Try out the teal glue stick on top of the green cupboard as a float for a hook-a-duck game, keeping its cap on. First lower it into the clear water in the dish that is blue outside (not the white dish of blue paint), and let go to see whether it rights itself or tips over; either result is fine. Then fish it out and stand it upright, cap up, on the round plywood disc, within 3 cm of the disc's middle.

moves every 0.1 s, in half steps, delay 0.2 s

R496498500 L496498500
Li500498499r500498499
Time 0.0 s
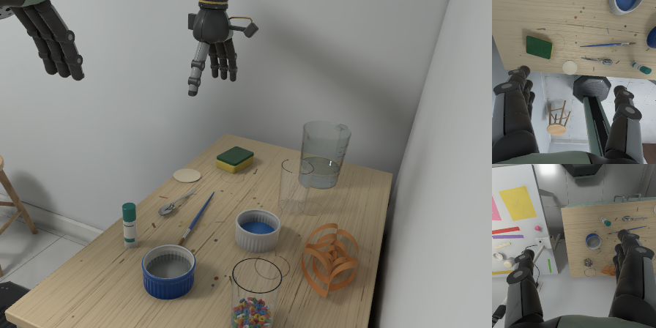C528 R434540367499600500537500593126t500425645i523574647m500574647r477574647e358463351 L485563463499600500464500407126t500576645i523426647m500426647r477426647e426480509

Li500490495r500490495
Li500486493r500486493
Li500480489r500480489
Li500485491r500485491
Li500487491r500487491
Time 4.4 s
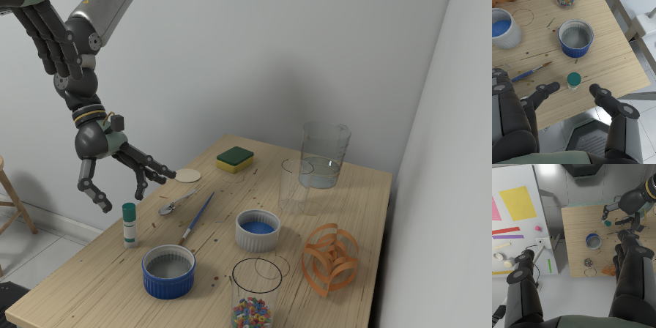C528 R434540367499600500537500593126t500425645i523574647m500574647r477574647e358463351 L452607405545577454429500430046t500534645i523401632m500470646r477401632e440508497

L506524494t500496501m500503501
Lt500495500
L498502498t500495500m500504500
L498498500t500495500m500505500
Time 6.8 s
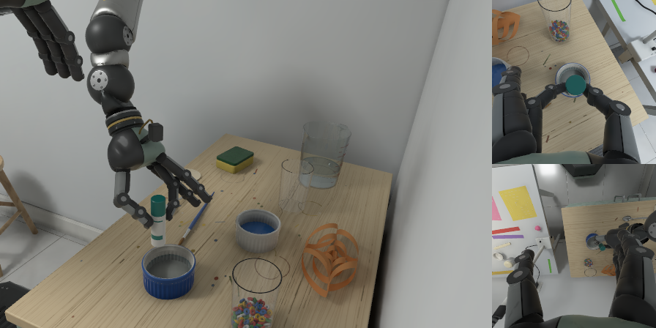C528 R434540367499600500537500593126t500425645i523574647m500574647r477574647e358463351 L473599384542577451424500435019t500520644i523416643m500483646r477415642e439507487

L508498490i500501500r500502501
L502498498r500504502
L498498502500502500500
Li500503501
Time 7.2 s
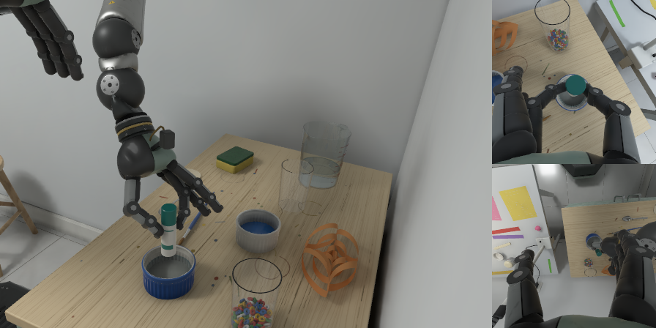C528 R434540367499600500537500593126t500425645i523574647m500574647r477574647e358463351 L477599379541577451424500436019t500520644i523418644m500483646r477417643e439509482

hold
L498500500i500503501r500502501
L498508500
L498520502
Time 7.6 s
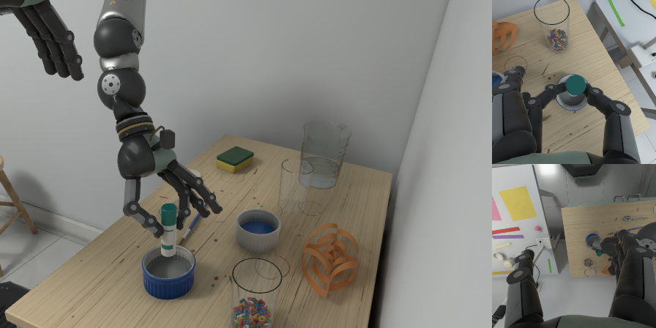C528 R434540367499600500537500593126t500425645i523574647m500574647r477574647e358463351 L477599380541577451423500436019t500520644i523420644m500483646r477419644e439509482

L498532502498500498500
L498540502
L496540502
L496534502
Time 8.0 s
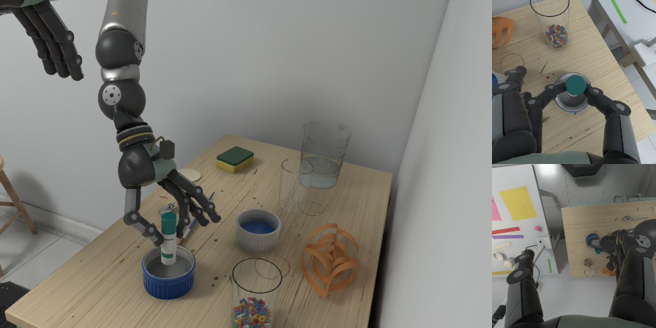C528 R434540367499600500537500593126t500425645i523574647m500574647r477574647e358463351 L477605380541576450423500436019t500520644i523422645m500483646r477421645e440512482

L498528502
L498518500t500494499m500509497
L498508500t500498499m500503499e500506490
L498504502t500501500m500499500e498498494
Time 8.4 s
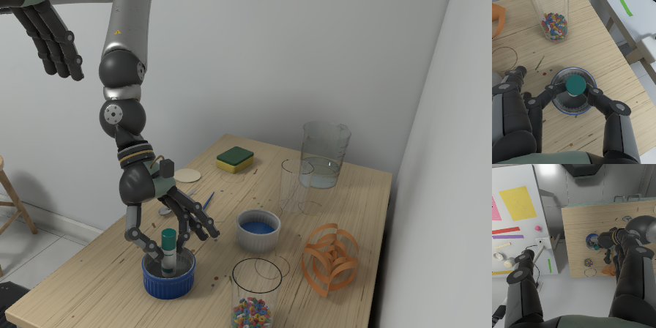C528 R434540367499600500537500593126t500425645i523574647m500574647r477574647e358463351 L477612380541576450423500436019t500520644i523422645m500483646r477421645e440517481

Le500502494
Lt500501500m500499500
Lt500501500
Lt500503500m500497500
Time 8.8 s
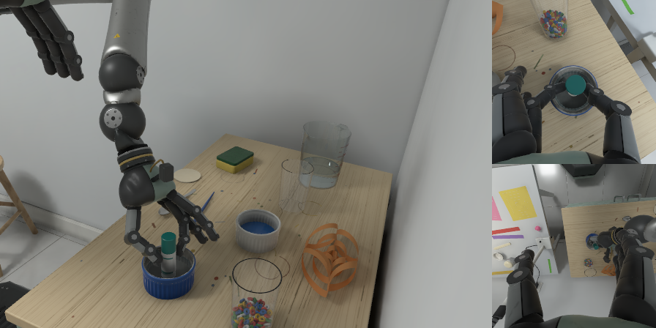C528 R434540367499600500537500593126t500425645i523574647m500574647r477574647e358463351 L477613380541576450423500436022t500521645i523422645m500482646r477421645e440517480

Lt500506500i500492496m500493500r500492496
Li500484491r500486492
Li500483490r500483489
L498496502i500485490r500485489
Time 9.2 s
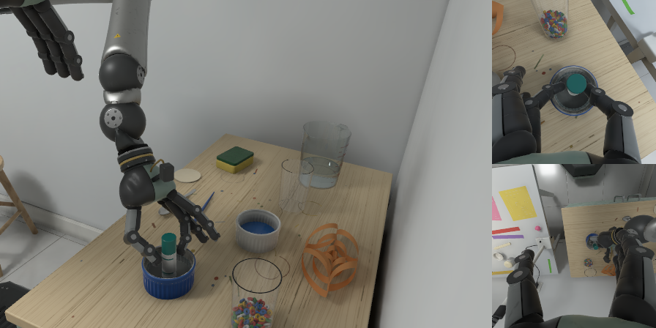C528 R434540367499600500537500593126t500425645i523574647m500574647r477574647e358463351 L477613380541576450423500436030t500525645i523418643m500477647r477417643e440517480

Li500490493r500490492
Li500493495r500494495
Lr500496497
hold
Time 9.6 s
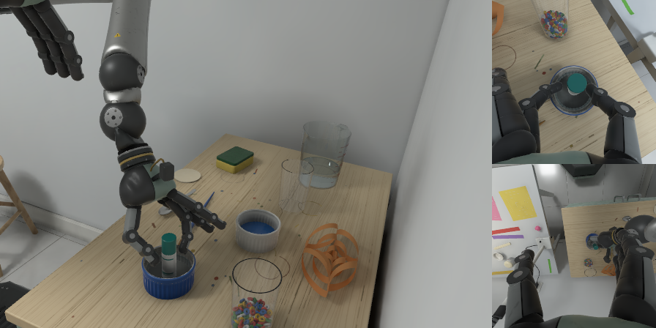C528 R434540367499600500537500593126t500425645i523574647m500574647r477574647e358463351 L477613380541576450423500436036t500528645i523400632m500474647r477400632e440517480

Li500498498
Lt500502500m500498500
L494488506t500505500m500495500
L490474510t500501500m500498500
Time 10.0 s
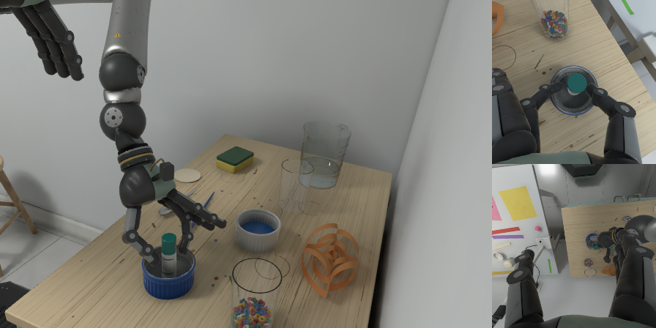C528 R434540367499600500537500593126t500425645i523574647m500574647r477574647e358463351 L477613380541576450423500436036t500528645i523399631m500474647r477397629e440517480

L486458514t500504500m500496500
L484450515t500502500m500499500
L486454514t500505500m500495500
L490466510t500505500m500495500
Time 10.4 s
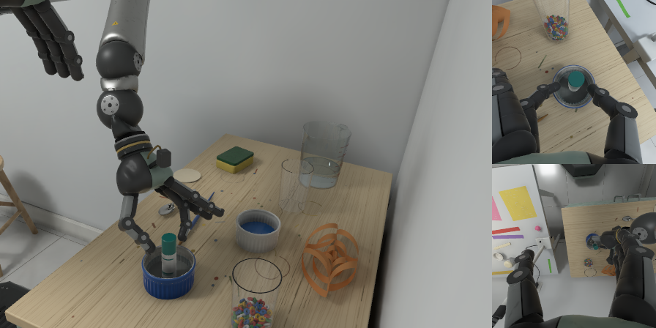C528 R434540367499600500537500593126t500425645i523574647m500574647r477574647e358463351 L475607382541576450423500436043t500531645i523399631m500470647r477397629e440513483

L494482504
L496494502
hold
hold
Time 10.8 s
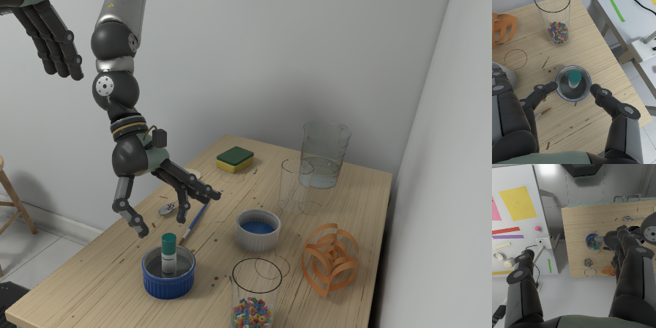C528 R434540367499600500537500593126t500425645i523574647m500574647r477574647e358463351 L473601384541576450423500436052t500535645i523399631m500466647r477397629e440509486

hold
hold
hold
hold
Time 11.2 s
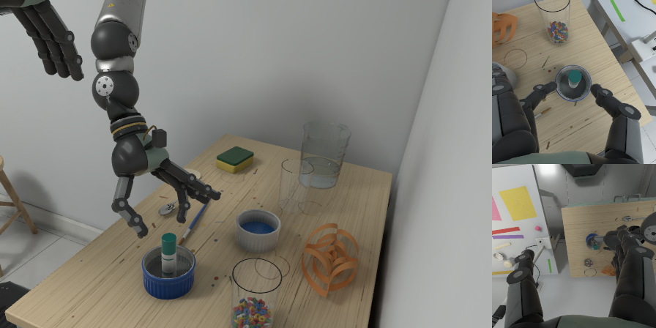C528 R434540367499600500537500593126t500425645i523574647m500574647r477574647e358463351 L473601384541576450423500436053t500536645i523399631m500465647r477397629e440509486

hold
hold
hold
hold
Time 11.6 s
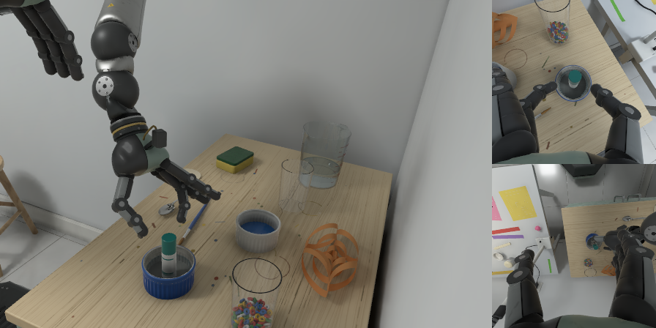C528 R434540367499600500537500593126t500425645i523574647m500574647r477574647e358463351 L473601384541576450423500436053t500536645i523399631m500465647r477397629e440509486

hold
hold
hold
hold
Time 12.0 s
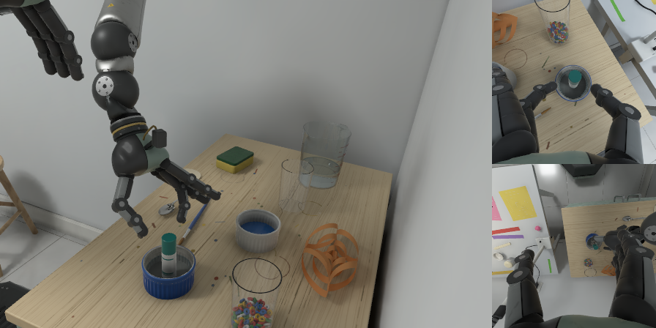C528 R434540367499600500537500593126t500425645i523574647m500574647r477574647e358463351 L473601384541576450423500436053t500536645i523399631m500465647r477397629e440509486

hold
hold
hold
hold
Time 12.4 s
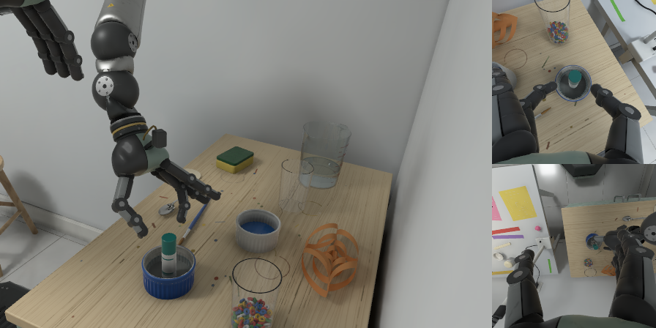C528 R434540367499600500537500593126t500425645i523574647m500574647r477574647e358463351 L473601384541576450423500436053t500536645i523399631m500465647r477397629e440509486

L502510496t500498500i500498498m500502500
L508524490t500497500i500499499m500505499
L512538486502500502500t500499500i500498498m500501500
L511542484t500496500m500503500
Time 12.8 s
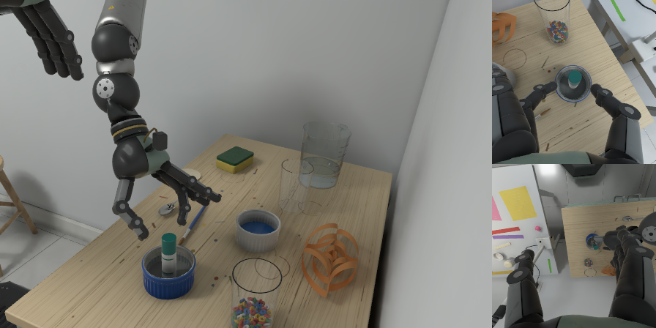C528 R434540367499600500537500593126t500425645i523574647m500574647r477574647e358463351 L474603383541576450423500436052t500535645i523399631m500466647r477397629e440509485

L510538486t500495500m500504500
L506528490
L502512496t500495500m500505500
L500502500t500495500m500504500
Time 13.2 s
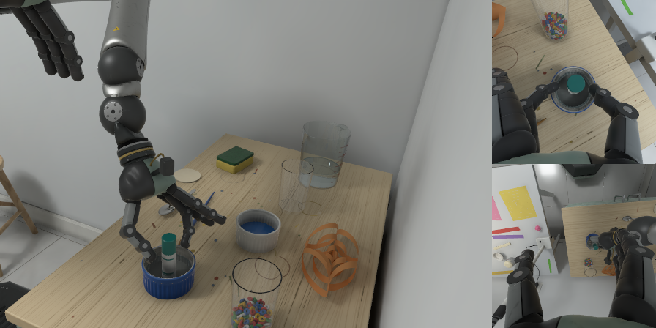C528 R434540367499600500537500593126t500425645i523574647m500574647r477574647e358463351 L476612380540577451423500436044t500532645i523400631m500470646r477397629e440515480

Lt500495500m500504500
Lt500495500m500504500
Lt500495500m500504500
Lt500495500m500504500
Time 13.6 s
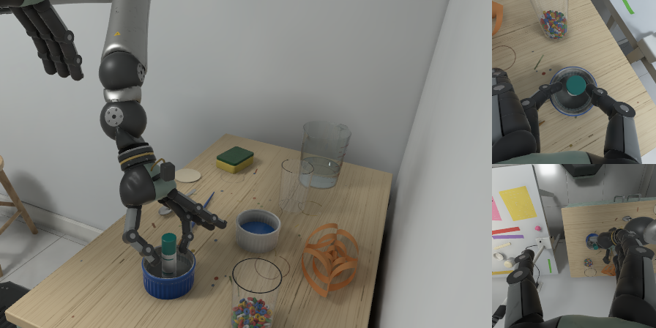C528 R434540367499600500537500593126t500425645i523574647m500574647r477574647e358463351 L477613379541577451423500436034t500527645i523400631m500475646r477397629e440517479

Lt500495500m500504500
Lt500496500m500504500
Lt500496500m500504500
Lt500496500m500504500
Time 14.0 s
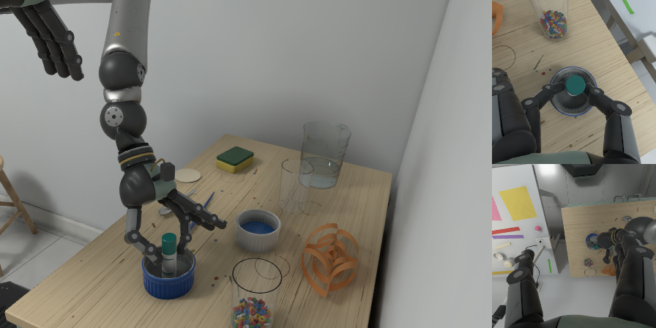C528 R434540367499600500537500593126t500425645i523574647m500574647r477574647e358463351 L477613379541577451423500436024t500521645i523400631m500480646r477397629e440517479

Lt500499499m500502499
Lt500496498i500499499m500507497r500502501
Lt500493497i500503502m500512495r500505505
Lt500492497i500506505m500512496r500506505
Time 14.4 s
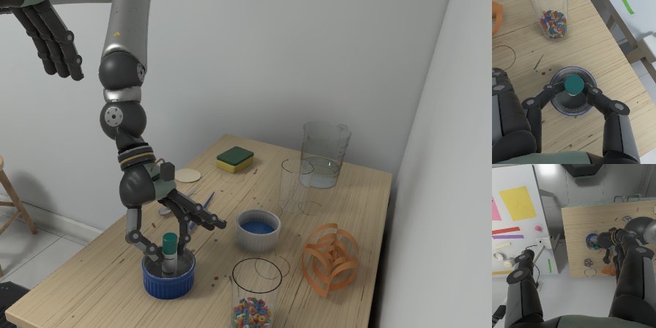C528 R434540367499600500537500593126t500425645i523574647m500574647r477574647e358463351 L477613379541577451423500436021t500519645i523400631m500481647r477397629e440517479

L498496500i500507505r500506505
L498486500i500505503r500506505
L498470502i500504502r500507505
L498450508500498500500i500506504r500507505
